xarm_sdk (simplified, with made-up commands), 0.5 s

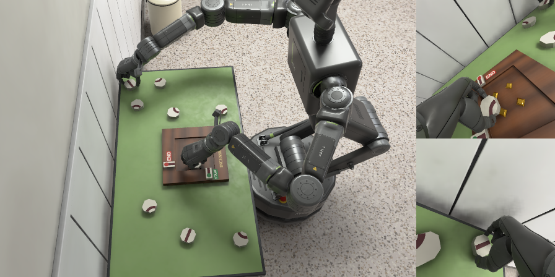R 741 -192 822, 0 0 -100, 95 -32 0, 31, tips 15 14 125, 15 76 125, 6 44 74, -10 40 66, -21 39 60. L 526 235 836, 0 0 -100, -100 7 0, 27, tips 16 -17 124, 16 -73 125, 6 -45 62, -10 -43 56, -22 -42 51. Camera 589 907 2027, -9 -54 -84, -99 16 1
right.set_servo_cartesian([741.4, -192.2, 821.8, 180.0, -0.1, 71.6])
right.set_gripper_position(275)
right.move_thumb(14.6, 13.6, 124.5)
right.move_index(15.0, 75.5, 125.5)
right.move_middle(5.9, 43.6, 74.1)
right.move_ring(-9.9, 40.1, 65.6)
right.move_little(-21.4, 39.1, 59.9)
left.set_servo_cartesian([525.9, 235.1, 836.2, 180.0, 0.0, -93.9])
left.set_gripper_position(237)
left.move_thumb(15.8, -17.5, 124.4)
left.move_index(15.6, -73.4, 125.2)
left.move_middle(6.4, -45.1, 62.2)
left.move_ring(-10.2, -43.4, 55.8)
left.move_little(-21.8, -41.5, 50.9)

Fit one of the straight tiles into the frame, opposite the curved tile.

right.set_servo_cartesian([741.3, -192.1, 821.2, 180.0, -0.2, 71.6])
right.set_gripper_position(131)
right.move_thumb(15.1, 26.4, 123.5)
right.move_index(16.4, 63.1, 123.5)
right.move_middle(5.9, 43.7, 69.3)
right.move_ring(-9.9, 40.1, 61.5)
right.move_little(-20.5, 39.7, 55.7)
left.set_servo_cartesian([525.6, 235.1, 834.7, 180.0, 0.0, -93.9])
left.set_gripper_position(104)
left.move_thumb(16.2, -29.3, 122.2)
left.move_index(16.7, -61.9, 123.1)
left.move_middle(6.4, -45.1, 62.1)
left.move_ring(-10.5, -42.9, 55.9)
left.move_little(-21.4, -41.5, 50.9)
